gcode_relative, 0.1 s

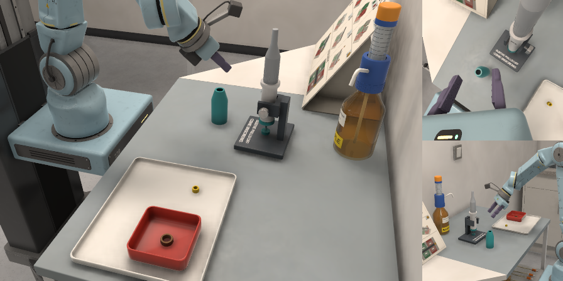R 476 -49 174, 51 42 -75, 65 -76 1, 58. Camera 664 -800 544, -22 78 -59, 96 28 0

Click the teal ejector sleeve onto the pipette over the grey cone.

G91 G1 X-8.0 Y0.8 Z-16.9 A1.6 B-1.6 C-0.1 S58.1
